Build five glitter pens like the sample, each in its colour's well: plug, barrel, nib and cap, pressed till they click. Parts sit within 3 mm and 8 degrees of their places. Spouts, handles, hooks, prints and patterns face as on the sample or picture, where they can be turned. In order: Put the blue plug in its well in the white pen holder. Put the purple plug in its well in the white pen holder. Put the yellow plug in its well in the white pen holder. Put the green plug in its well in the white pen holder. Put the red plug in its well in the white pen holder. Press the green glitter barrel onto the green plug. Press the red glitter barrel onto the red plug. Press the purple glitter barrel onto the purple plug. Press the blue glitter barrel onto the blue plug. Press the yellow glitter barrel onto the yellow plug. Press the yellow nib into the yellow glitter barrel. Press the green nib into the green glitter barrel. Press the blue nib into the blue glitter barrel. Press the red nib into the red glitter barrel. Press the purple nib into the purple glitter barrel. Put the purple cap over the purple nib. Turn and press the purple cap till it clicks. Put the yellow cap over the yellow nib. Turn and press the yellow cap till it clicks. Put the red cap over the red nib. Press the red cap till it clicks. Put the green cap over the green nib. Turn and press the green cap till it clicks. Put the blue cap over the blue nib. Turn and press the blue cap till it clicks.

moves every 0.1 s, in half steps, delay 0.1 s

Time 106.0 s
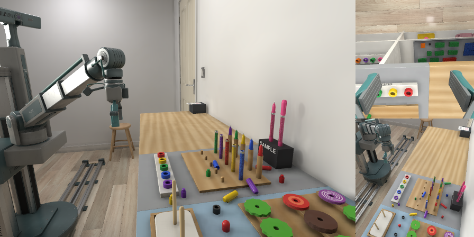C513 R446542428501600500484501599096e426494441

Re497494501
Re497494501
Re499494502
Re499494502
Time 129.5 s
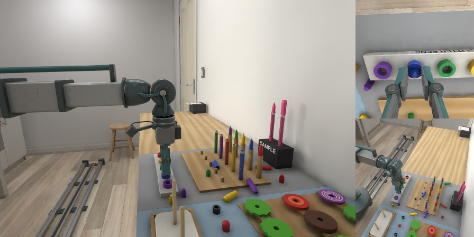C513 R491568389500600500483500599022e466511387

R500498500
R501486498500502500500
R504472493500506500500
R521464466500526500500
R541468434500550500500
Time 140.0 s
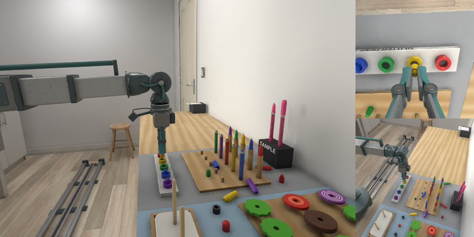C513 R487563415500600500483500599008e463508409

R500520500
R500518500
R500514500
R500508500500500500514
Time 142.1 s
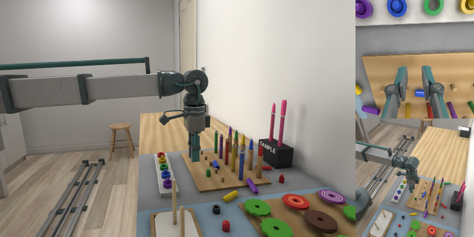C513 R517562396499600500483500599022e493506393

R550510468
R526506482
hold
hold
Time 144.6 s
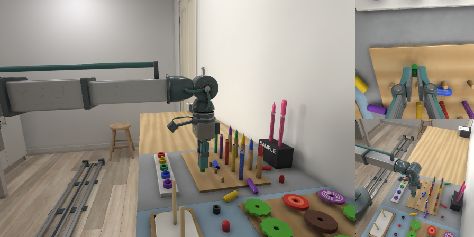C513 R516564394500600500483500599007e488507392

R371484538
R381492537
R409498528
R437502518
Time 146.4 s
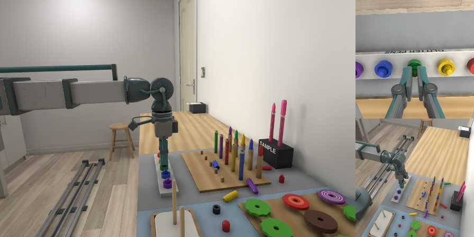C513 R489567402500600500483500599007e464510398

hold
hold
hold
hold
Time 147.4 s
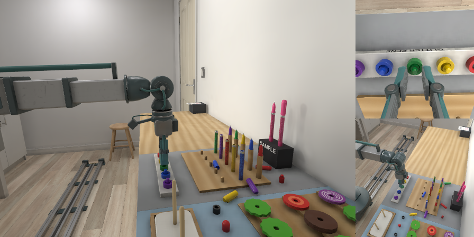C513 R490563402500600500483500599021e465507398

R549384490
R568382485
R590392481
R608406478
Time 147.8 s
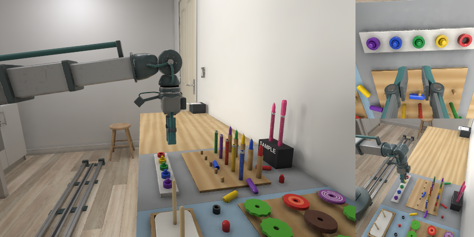C513 R499543400500600500483500599021e475490397

R621424476
R631440474
R636458473
R640472470
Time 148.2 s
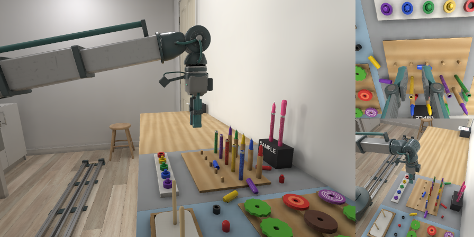C513 R520532395500600500483500599021e496480393

R643490469
R643504469
R642520471
R639532472
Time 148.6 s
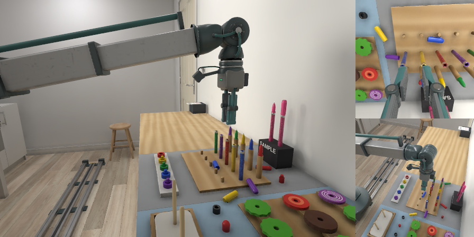C513 R544532391499600500483500599021e520479389

R634550473
R626566474
R613586478
R598602479
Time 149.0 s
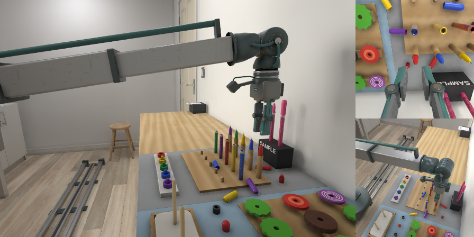C513 R565541386499600500483500599021e541487385

R575616484
R555620487
R532602492
R516576495
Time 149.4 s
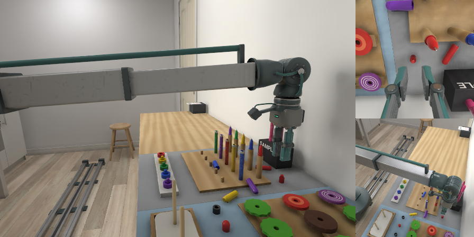C513 R576561384499600500483500599021e552504383

R505542498
hold
hold
hold
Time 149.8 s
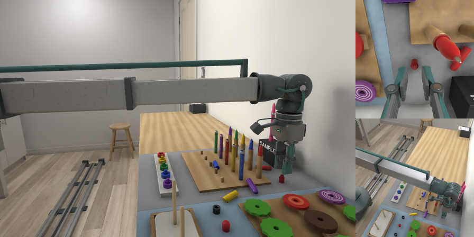C513 R577566384500600500483500599021e552509383

R500514500
R500526500
R500532500
R500524500
R500514500
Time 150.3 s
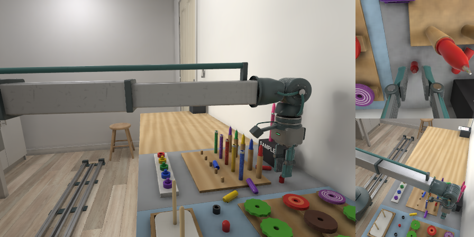C513 R577570384500600500483500599021e552513383

hold
hold
R500500500500500500478
hold
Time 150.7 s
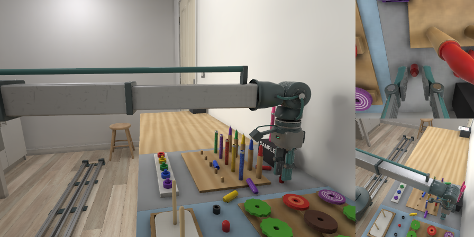C513 R577571384500600500483500599021e552514383

hold
hold
hold
hold
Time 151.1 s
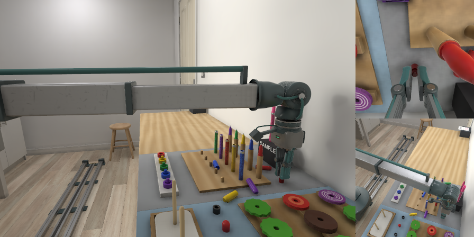C513 R577571384500600500483500599008e552514383

hold
hold
R500494500
R500484500
R500460500
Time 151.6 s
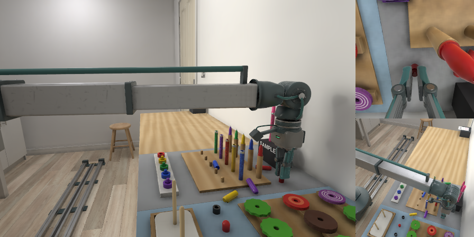C513 R577570384500600500483500599007e552513383

R497432501
R489404503
R475382512
R453378522
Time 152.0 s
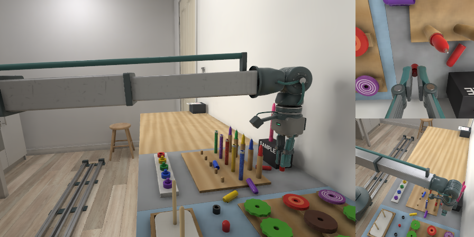C513 R575556384500600500483500599007e551501384

R431384533
R410402544
R393422553
R381444558
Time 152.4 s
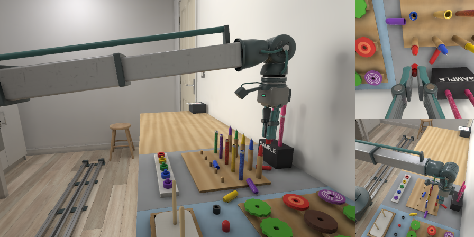C513 R562539391500600500483500599007e537485389

R373462560
R370478561
R369492563
R368506562
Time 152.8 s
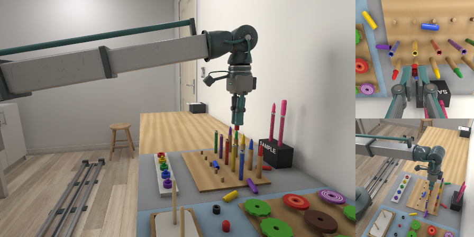C513 R541534401500600500483500599007e516481398

R369520563
R370530561
R372540562
R376548559
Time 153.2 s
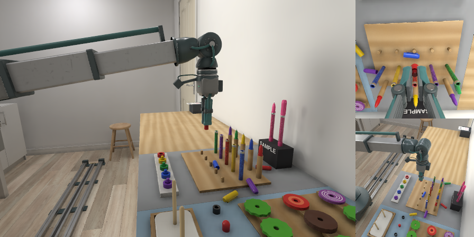C513 R519538411500600500483501599007e495485407

R378558558
R383566554
R388574554
R398578549
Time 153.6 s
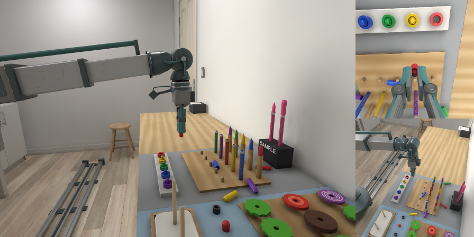C513 R500548420500600499483501599007e475494415

R410578544
R430566532
R451550523
R472530514
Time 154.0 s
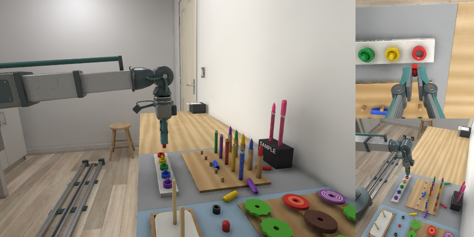C513 R486560427500600500483500599007e462504420

R487516507
hold
hold
hold
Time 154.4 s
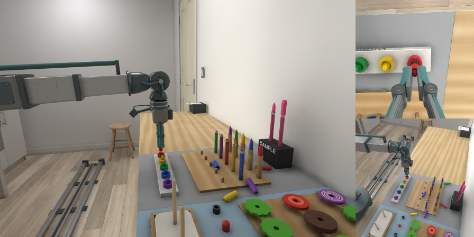C513 R485562427500600500483500599007e461506420

R500508500
R500514500
R500522500
R500522500
R500522500
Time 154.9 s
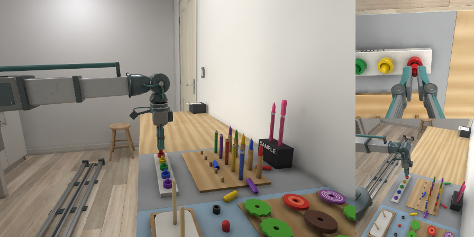C513 R485565427500600500483500599007e461508420

R500518500
R500512500
R500508500500500500514
hold
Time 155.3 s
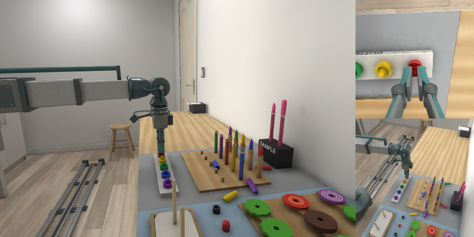C513 R485567427500600500483500599007e461511420

hold
hold
hold
hold
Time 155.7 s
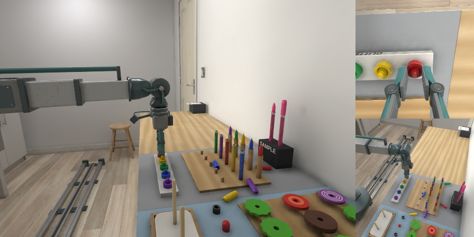C513 R485567427500600500483500599021e461511420

R500498500
R502488501
R508472502
R527448506
R551430507500500500503
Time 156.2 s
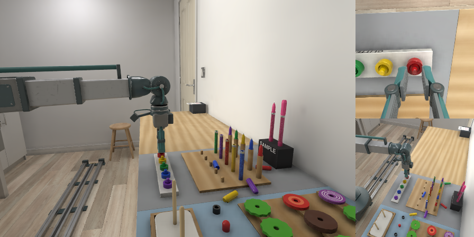C513 R486564428500600500483500599021e462507421

R584426514
R608432519
R627444522
R636456523
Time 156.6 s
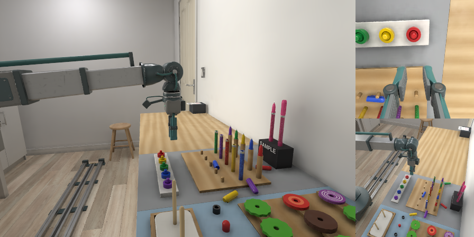C513 R502552430500600500483500599024e478497424

R640466523
R642476524
R636484523
R622490519
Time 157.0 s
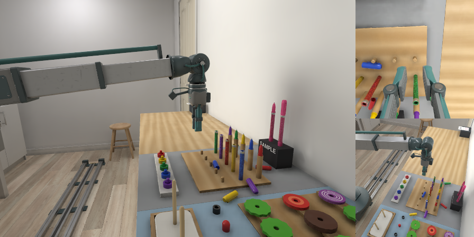C513 R525547434499600500483500599024e501493428

R592498515
R563502510
R533502507
R514502503
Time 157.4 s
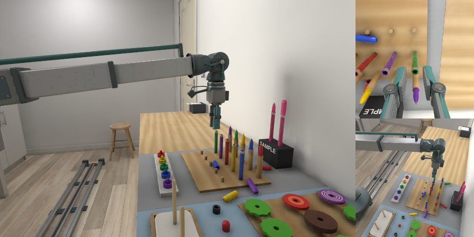C513 R538547436499600500483500599024e514492430

hold
hold
hold
R500518500
R500538500
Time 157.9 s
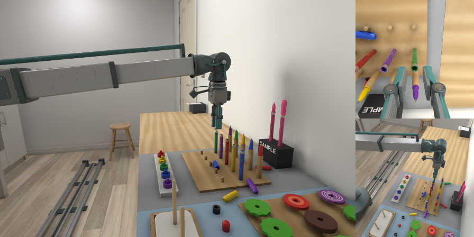C513 R539547437500600500483500599024e515493430

R500554500
R500556500
R500542500
R500528500
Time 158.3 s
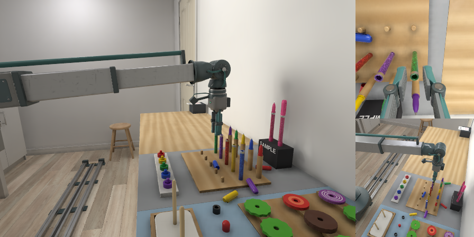C513 R539555436500600500483500599024e515501430

R500514500
R500506500
hold
R500500500500500500475
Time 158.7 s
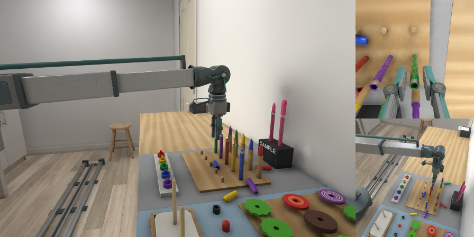C513 R539558436500600500483500599024e515502430

R500500500
hold
hold
hold
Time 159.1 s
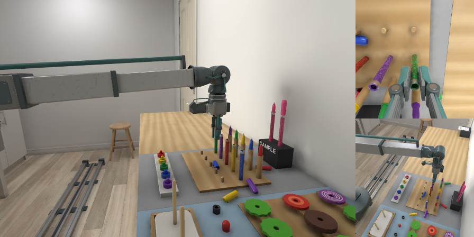C513 R539558436500600500483500599012e515502430

hold
R500494500
R500484500
R500462500
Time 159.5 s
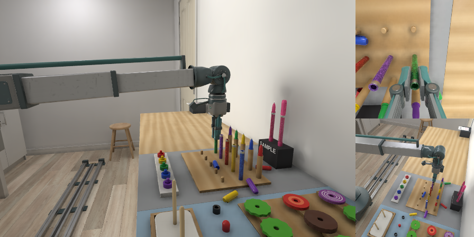C513 R539558436500600500483500599011e515502430

R500438500
R483428489
R452434467
R419452444
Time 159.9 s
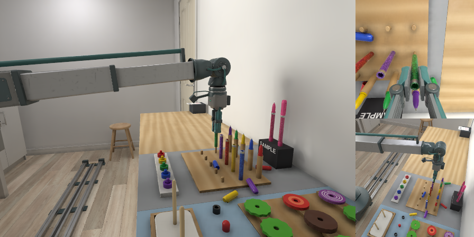C513 R538548436500600500483500599011e512492429

R395474426
R385488418
R380498415
R380506415
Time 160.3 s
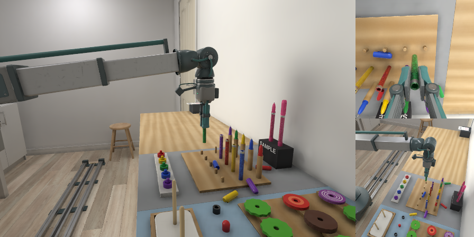C513 R521543424500600500483500599011e494490417

R379512417
R384516417
R390518423
R406518434
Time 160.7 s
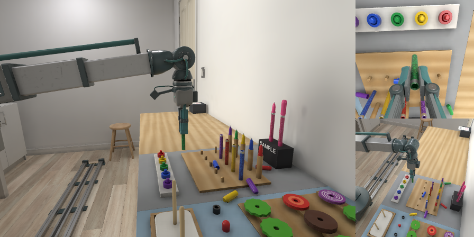C513 R501545410500600500483500599011e474492404

R430516452
R456512471
hold
hold
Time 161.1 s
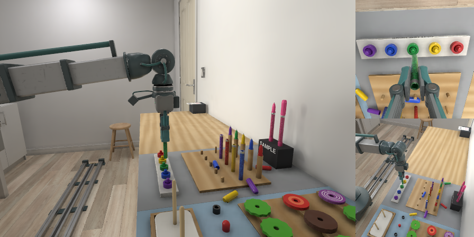C513 R489548402500600500483500599011e465494398

hold
hold
R500506500
R500514500501500503500
R500520500
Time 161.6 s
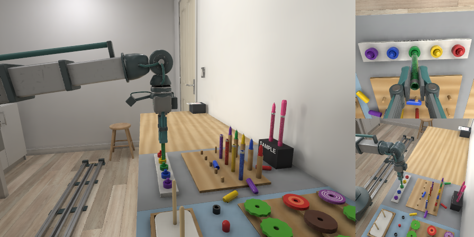C513 R489548402500600500483500599011e465495398

R501520498
R500520500
R500520500
R500524500
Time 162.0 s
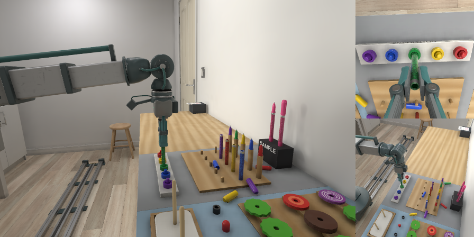C513 R489551402499600500483500599011e465497398

R500528500
R500524500
hold
hold
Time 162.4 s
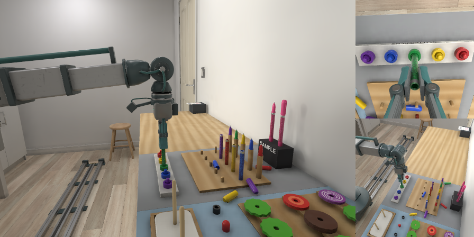C513 R489553402499600500483500599011e465498398

R500508500
R500500500
R500498500
R500498500499500502512
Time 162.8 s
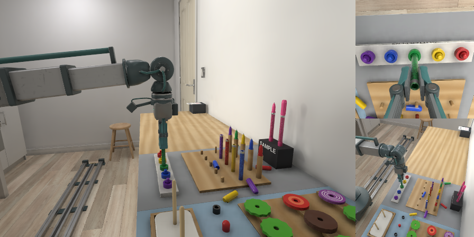C513 R489553402499600500483500599011e465498398

hold
hold
hold
hold
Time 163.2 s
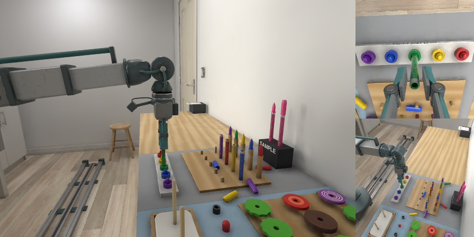C513 R489552402498600500483500599023e466498398

hold
R500498500
R500484500
R502464501
R517434502
R540414506
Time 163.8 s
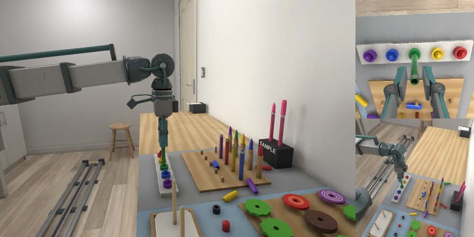C513 R490548402498600500483500599024e466494398

R577422513501500498500
R611444518
R633474523
R642494524
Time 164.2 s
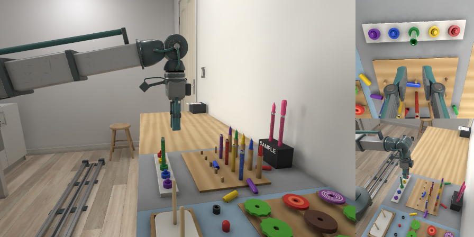C513 R505537404499600500483500599023e481484401

R644512525
R642526524499500497500
R636540523
R625548521
